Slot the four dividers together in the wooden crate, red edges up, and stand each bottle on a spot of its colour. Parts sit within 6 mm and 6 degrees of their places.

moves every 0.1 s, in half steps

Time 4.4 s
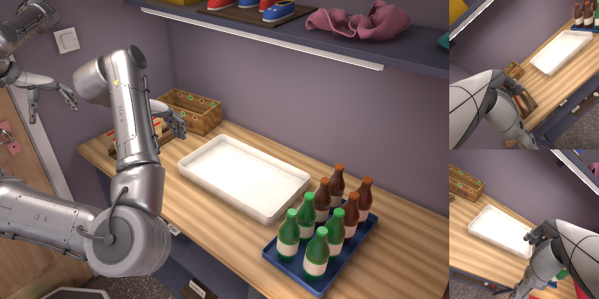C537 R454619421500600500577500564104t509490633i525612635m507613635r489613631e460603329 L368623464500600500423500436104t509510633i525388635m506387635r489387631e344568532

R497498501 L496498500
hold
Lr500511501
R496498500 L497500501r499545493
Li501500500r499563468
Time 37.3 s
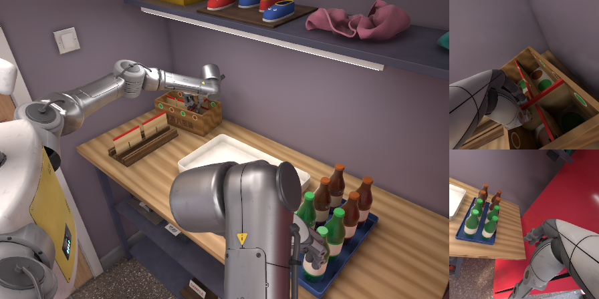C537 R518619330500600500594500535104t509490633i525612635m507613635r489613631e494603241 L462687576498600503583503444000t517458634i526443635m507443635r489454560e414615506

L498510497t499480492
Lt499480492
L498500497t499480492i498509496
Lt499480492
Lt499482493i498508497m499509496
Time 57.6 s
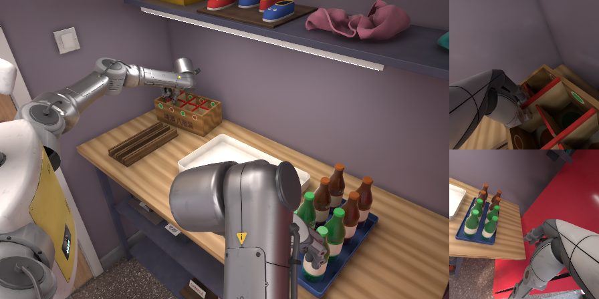C537 R518619330500600500594500535104t509490633i525612635m507613635r489613631e494603242 L434685596496600505577506437000t517457634i525441635m507443635r489453560e397614511

L497522495t499480492
L498516497t499480492
L498508497t499480492
Lt499480492
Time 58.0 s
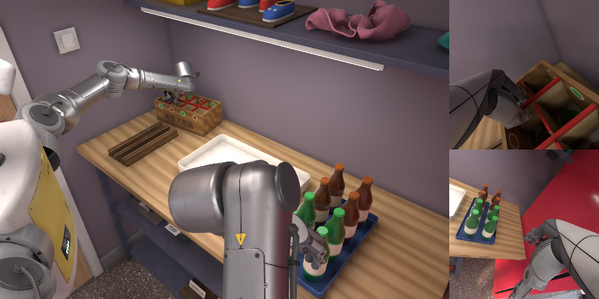C537 R518619330500600500594500535104t509490633i525612635m507613635r489613631e494603241 L433688596496600505578506437000t517457634i525441635m507443635r489453560e397617511

Lt499480492
Lt499480492
Lt499485495i499507497m499508496
L499502498t499495498i500502499m500503498
L499504498t500501500i500499500m500499500
L499506496
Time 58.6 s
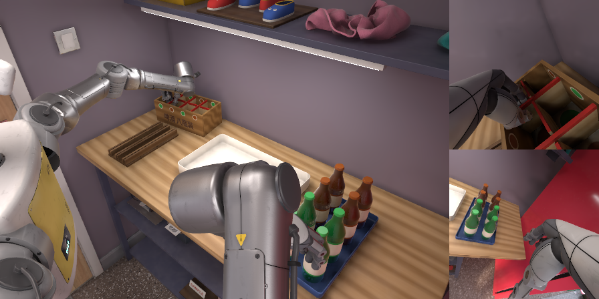C537 R518619330500600500594500535104t509490633i525612635m507613635r489613631e494603242 L433688596496600505578506437001t517458634i526440635m507442635r489453560e398617511

Li500499500m500499500
L498502497t500500499i500499500m500499500
Lt500503500i500497500m500497500
Lt499507500i500493500m500492500r500501503
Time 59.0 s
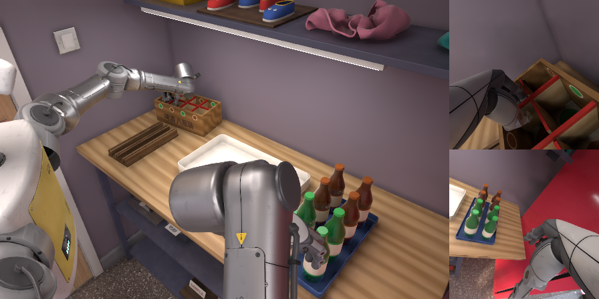C537 R518619330500600500594500535104t509490633i525612635m507613635r489613631e494603242 L433689596496600505577506437005t517460634i526438635m506439635r489453560e398618511

Lt499508500i500493500m500492500r500503506
Lt499505500i500496500r500503507
Lr500502507
hold
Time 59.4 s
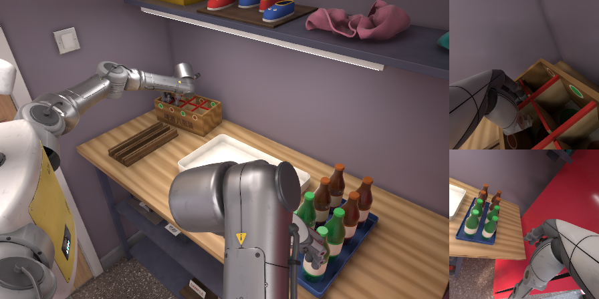C537 R518619330500600500594500535104t509490633i525612635m507613635r489613631e494603242 L433689596496600505577506437018t516467634i526432635m507432635r489457569e398618511

Lr500500503
L499482498
L499458498r500500501
L509436484502502499500t499503500i500497500m500497500
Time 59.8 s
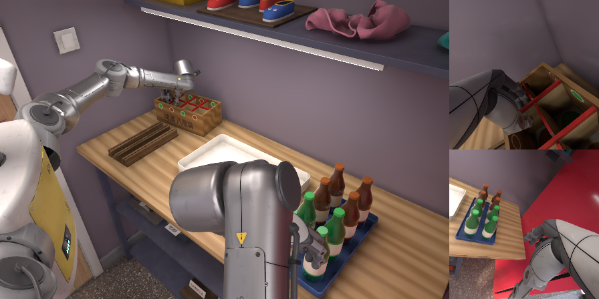C537 R518619330500600500594500535104t509490633i525612635m507613635r489613631e494603242 L434684596496600505577506437018t516467634i526432635m507432635r489457571e397616511

L524424461502508496500t499507500i500493500m500493500
L545426438500516493500t498510500i500490500m500490500
L556438423500520490500i500492500
L565448414499522488500e472460502
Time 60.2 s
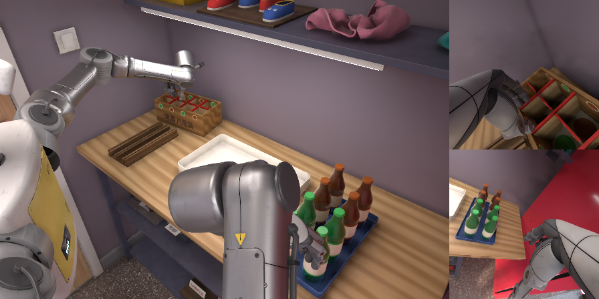C537 R518619330500600500594500535104t509490633i525612635m507613635r489613631e494603241 L442672585500600507572504430036t514476634i526423635m507423635r489457571e388605512

L567452413499522488500e483462500
L568452412499522488500
L568454412498522489500
L568454412498524489500
